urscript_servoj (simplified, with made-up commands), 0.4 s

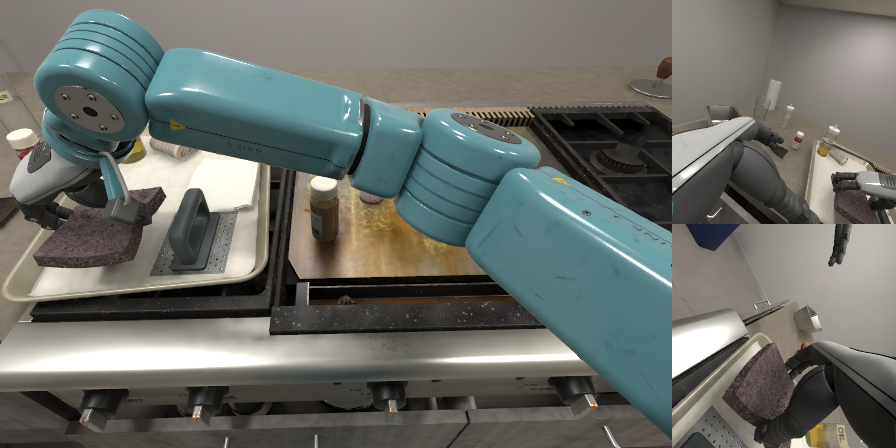R joints 99 -6 -72 74 -116 66 172, 563 175 95, 35 -3 -94, 17 98 4, 77, tips 15 0 124, 21 93 125, 4 92 125. L joints -2 60 67 131 91 -78 73, 424 390 234, 46 -72 -52, -85 -53 -2, 96, tips 15 12 123, 21 -106 124, 4 -106 125. Torso joints 183. Camera 203 -21 378, 69 -18 -70, -25 -97 0
right: servoj([1.7346, -0.1074, -1.2490, 1.2869, -2.0332, 1.1534, 3.0048])
right: rq_move(51)
right: set_thumb([0.015, 0.000, 0.124])
right: set_index([0.021, 0.093, 0.125])
right: set_middle([0.004, 0.092, 0.125])
left: servoj([-0.0381, 1.0446, 1.1747, 2.2882, 1.5912, -1.3656, 1.2693])
left: rq_move(0)
left: set_thumb([0.015, 0.012, 0.123])
left: set_index([0.021, -0.106, 0.124])
left: set_middle([0.004, -0.106, 0.125])
set_torso([0.183])

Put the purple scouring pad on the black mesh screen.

right: servoj([1.8318, 0.0081, -1.1902, 1.3637, -1.9285, 1.2371, 2.9985])
right: rq_move(60)
right: set_thumb([0.015, 0.002, 0.124])
right: set_index([0.021, 0.090, 0.126])
left: servoj([-0.0363, 1.0470, 1.1783, 2.2878, 1.5939, -1.3682, 1.2711])
set_torso([0.182])
